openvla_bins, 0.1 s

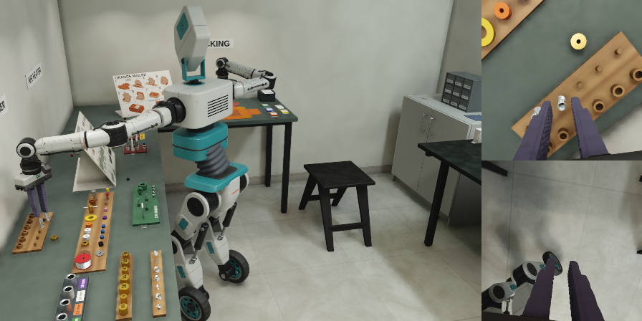R -105 -326 2584, 1 95 32, 97 -8 22, 19. L -757 192 1614, -1 92 40, -34 37 -86, 28. Base. Camera 899, 1 -92 -39

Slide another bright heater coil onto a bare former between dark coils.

128 128 128 128 128 128 38 128 131 129 128 128 128 55 128 128 128
